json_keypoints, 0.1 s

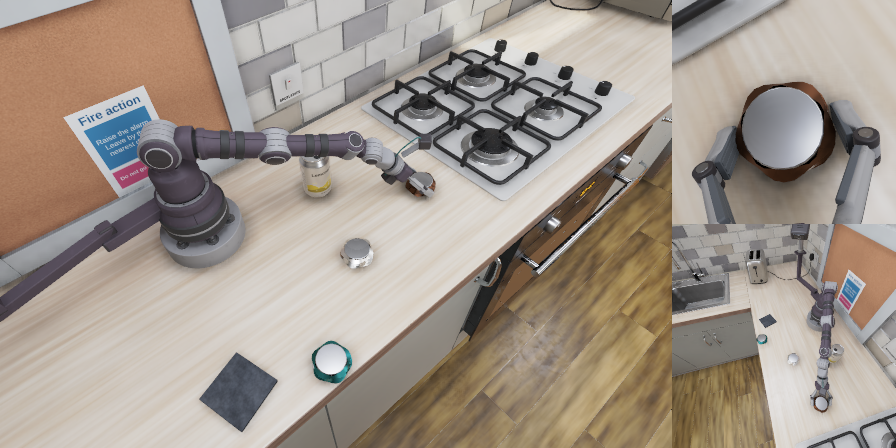R 252 426 18, 25 62 -74, 93 -37 0, 65. Camera 600 -148 671, -48 42 -77, 71 71 -5
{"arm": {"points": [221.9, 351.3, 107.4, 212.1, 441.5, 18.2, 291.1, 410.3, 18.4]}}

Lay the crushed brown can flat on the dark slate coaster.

{"arm": {"points": [221.9, 351.3, 107.4, 216.7, 439.7, 18.2, 286.5, 412.1, 18.4]}}
